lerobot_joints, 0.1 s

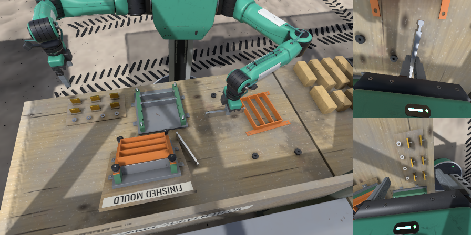R joints 108 72 -89 95 -82 108 -76, 539 -496 278, 0 0 -100, -98 -18 0, 110. L joints 90 40 -90 96 90 -91 -26, 619 198 117, 0 1 -100, 99 15 0, 10. Torso joints 606. Base. Camera 1188 -58 953, -54 2 -84, 1 100 1
{"right_j1.pos": 108.5, "right_j2.pos": 71.9, "right_j3.pos": -88.9, "right_j4.pos": 95.4, "right_j5.pos": -82.5, "right_j6.pos": 107.9, "right_j7.pos": -75.9, "right_grip.pos": 100, "left_j1.pos": 90.0, "left_j2.pos": 39.9, "left_j3.pos": -89.8, "left_j4.pos": 95.7, "left_j5.pos": 89.6, "left_j6.pos": -90.6, "left_j7.pos": -25.7, "left_grip.pos": 9, "t1.pos": 606.1, "forward.pos": 0.0, "left.pos": 0.0, "turn_left.pos": 0.0}

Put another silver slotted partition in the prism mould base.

{"right_j1.pos": 108.4, "right_j2.pos": 72.0, "right_j3.pos": -89.0, "right_j4.pos": 95.6, "right_j5.pos": -82.5, "right_j6.pos": 107.7, "right_j7.pos": -75.9, "right_grip.pos": 100, "left_j1.pos": 90.1, "left_j2.pos": 35.0, "left_j3.pos": -89.3, "left_j4.pos": 96.7, "left_j5.pos": 89.8, "left_j6.pos": -90.7, "left_j7.pos": -19.4, "left_grip.pos": 0, "t1.pos": 608.0, "forward.pos": -0.1, "left.pos": 0.0, "turn_left.pos": 0.0}
